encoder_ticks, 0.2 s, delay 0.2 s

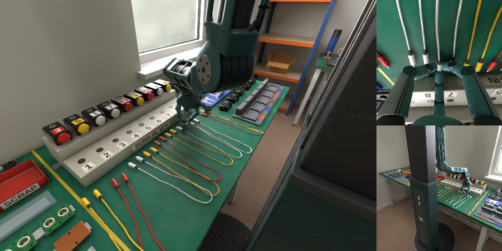R joints 27 -2 82 -36 -79 -74, 328 -186 28, 17 -1 -99, 54 84 9, 11, tips 0 -13 152, 12 7 152, -11 7 151. Torso joints 830. Base. Camera -43 304 442, 48 -66 -58, -80 -60 2
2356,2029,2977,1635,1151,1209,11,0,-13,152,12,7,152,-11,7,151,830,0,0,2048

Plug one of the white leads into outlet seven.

2387,1983,3000,1652,1244,1232,0,0,-10,151,8,3,150,-11,6,151,830,0,0,2048
